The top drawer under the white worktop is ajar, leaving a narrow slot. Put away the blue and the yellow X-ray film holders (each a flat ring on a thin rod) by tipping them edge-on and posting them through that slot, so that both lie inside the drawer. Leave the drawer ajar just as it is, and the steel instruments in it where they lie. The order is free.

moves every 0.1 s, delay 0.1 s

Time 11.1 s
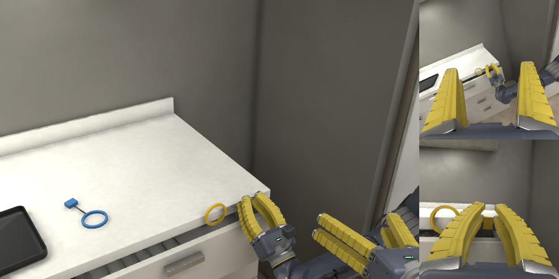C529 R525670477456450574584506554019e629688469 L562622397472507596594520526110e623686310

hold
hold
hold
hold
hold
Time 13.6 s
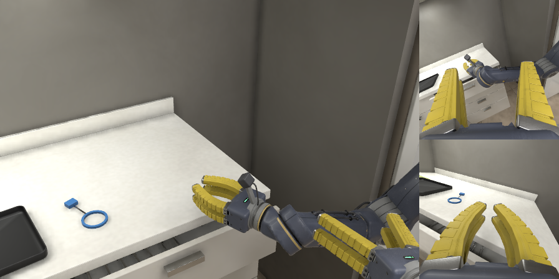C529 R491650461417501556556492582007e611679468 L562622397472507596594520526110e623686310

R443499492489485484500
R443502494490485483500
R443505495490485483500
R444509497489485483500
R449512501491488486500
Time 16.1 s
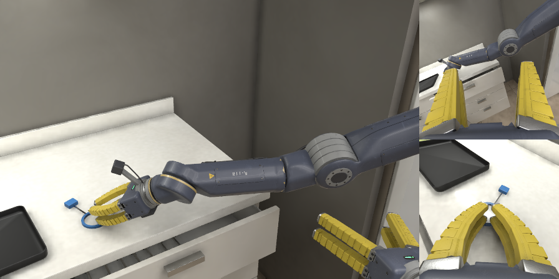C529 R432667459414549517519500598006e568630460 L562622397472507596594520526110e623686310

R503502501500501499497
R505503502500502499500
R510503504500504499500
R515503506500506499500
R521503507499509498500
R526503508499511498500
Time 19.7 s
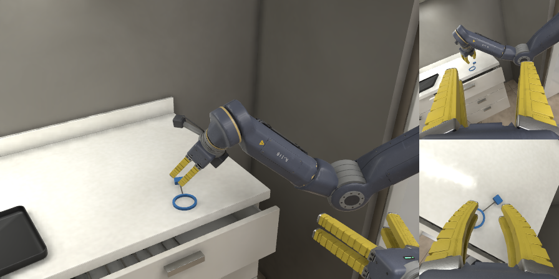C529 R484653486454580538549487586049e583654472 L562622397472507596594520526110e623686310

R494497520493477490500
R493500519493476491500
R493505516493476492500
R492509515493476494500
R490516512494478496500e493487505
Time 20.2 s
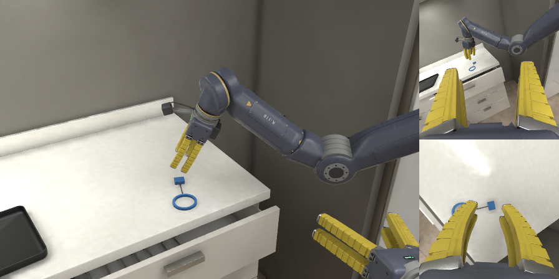C529 R481652496459591510507492599049e578644486 L562622397472507596594520526110e623686310

R489521508495482497500e492489494
R491519502497489498500e493494489
R494515500e496498489
R497509499
hold
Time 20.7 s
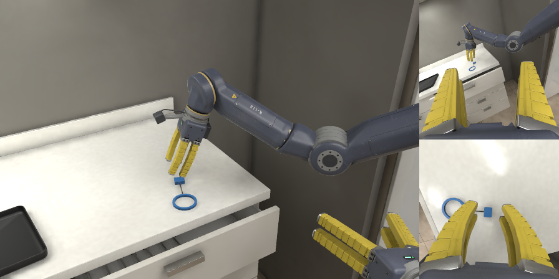C529 R476660499464593492480500598049e575639485 L562622397472507596594520526110e623686310

hold
hold
R498504501500500501500
R496508501500499501500e498500492
R495512500e496498487
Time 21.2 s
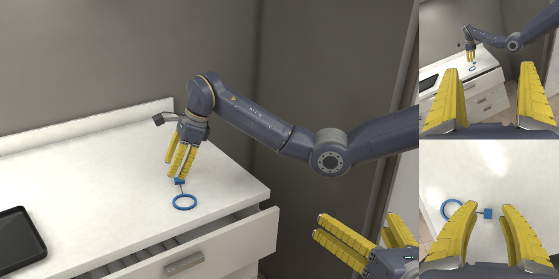C529 R476662499463593493481500598049e575639484 L562622397472507596594520526110e623686310

R494514498500499500500e496498488
R494514498
R495512499
R496508499
R498505500
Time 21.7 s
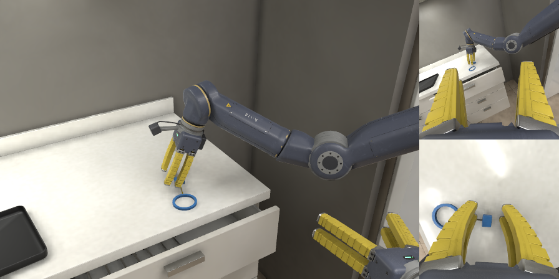C529 R473669499463593492479500598049e574638479 L562622397472507596594520526110e623686310

R499503500
hold
hold
hold
R500500500500500500466
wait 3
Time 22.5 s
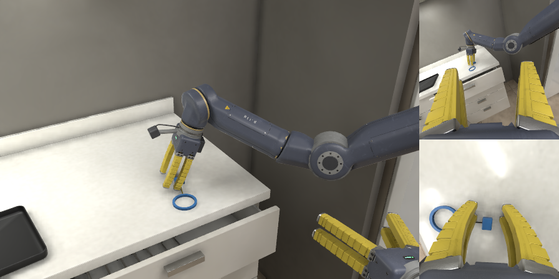C529 R472670499463593492479500598049e573638479 L562622397472507596594520526110e623686310

hold
hold
hold
hold
R500499500
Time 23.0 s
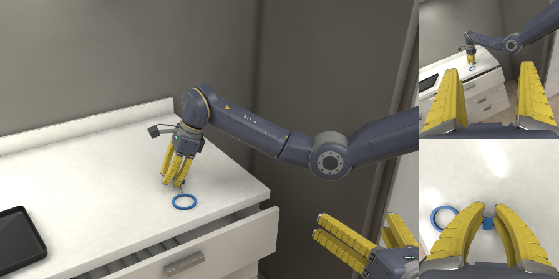C529 R472670499463593492479500598020e573638479 L562622397472507596594520526110e623686310

R501491500
R502481500501501502492
R506470498505507506500
R511465495509513510500
R516465492512517514500
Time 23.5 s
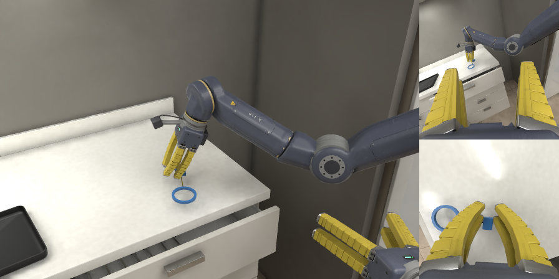C529 R474661498458591499486495599019e574640478 L562622397472507596594520526110e623686310

R520469491513518516504
R523475490512518517500e525536472
R526479488512517517500
R529484487512517518500
R531488485512517519500
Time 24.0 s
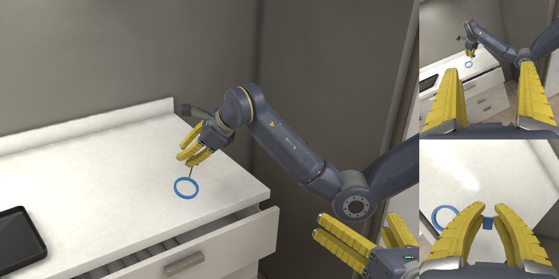C529 R486647493438572532520475595019e586658464 L562622397472507596594520526110e623686310

R533492485511516520500
R534496486511515521500e544536485
R535500485511514522500e547536500
R534503485511513522500e548533501
R533507485511512522500e549529497
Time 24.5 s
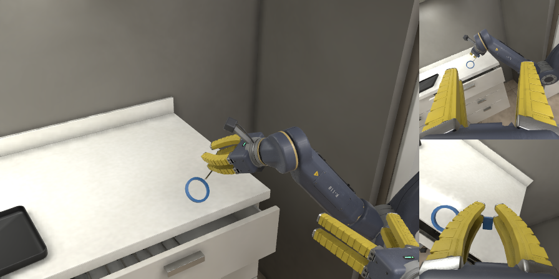C529 R503644486430538561554473580019e607676454 L562622397472507596594520526110e623686310

R532509485511512523500e547525497
R530512486511511524500
R528514487511510524500
R525516488512508524500
R522517490512507523500
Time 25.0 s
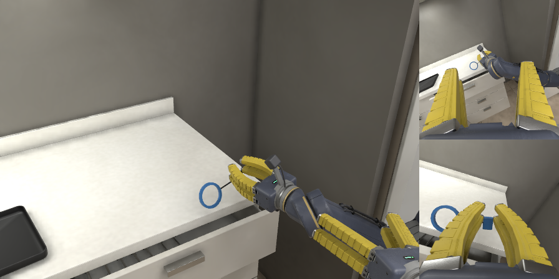C529 R519649479436497577577487563019e629688454 L562622397472507596594520526110e623686310

R517516492512506522500
R512514494510505520500
R507512496507503515500
R504509499504502509500
R502505500502501504500
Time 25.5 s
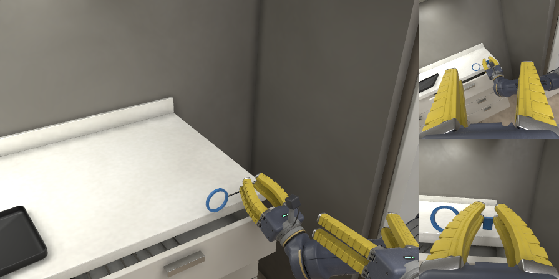C529 R526657476449465579583504556019e636691460 L562622397472507596594520526110e623686310

R500502500
hold
hold
R500503500
R500507500500500501500
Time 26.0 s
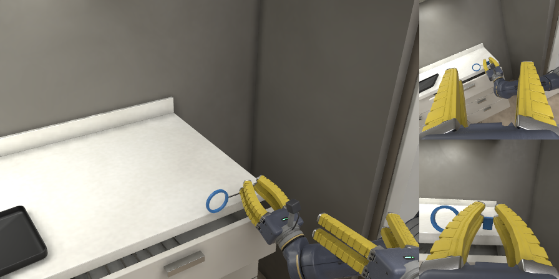C529 R526657476451463578583505555019e635691460 L562622397472507596594520526110e623686310

R499513500
R499518501501501501500
R499521502
R499521502500500500500
R499518502
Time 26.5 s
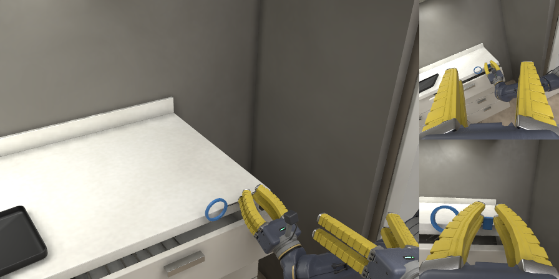C529 R526666476452461578584506555019e635690461 L562622397472507596594520526110e623686310

R499515501
R499511501
R500507501
R500503500
R500501500500500500521
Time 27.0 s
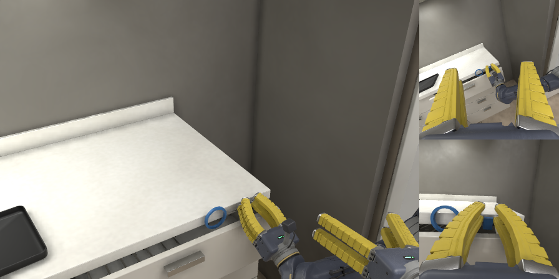C529 R525672477451461578583506555019e634690461 L562622397472507596594520526110e623686310

hold
hold
hold
hold
hold
hold
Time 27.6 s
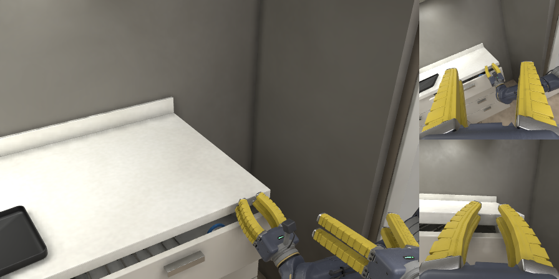C529 R525672477451461578583506555040e634690461 L562622397472507596594520526110e623686310

hold
hold
hold
hold
hold
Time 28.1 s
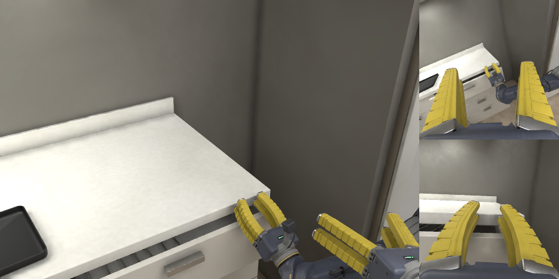C529 R525672477451461578583506555041e634690461 L562622397472507596594520526110e623686310

hold
hold
hold
hold
hold
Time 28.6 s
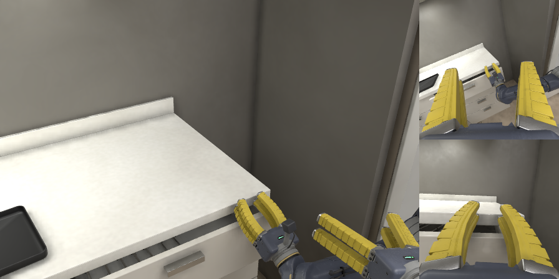C529 R525672477451461578583506555041e634690461 L562622397472507596594520526110e623686310

hold
hold
R502493496
R505485492500500500540
R508475487500500500540
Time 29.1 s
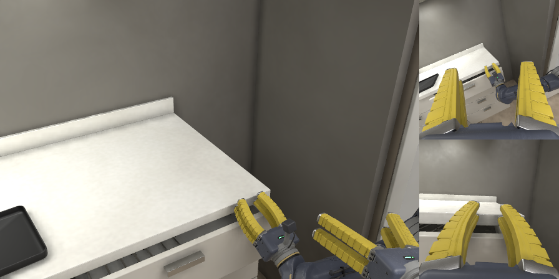C529 R526671476451461578583506555041e635690461 L562622397472507596594520526110e623686310

R510467484500500500540
R511461482500500500540
R511461482500500500540
R511464482501500500537
R511469482501500501500
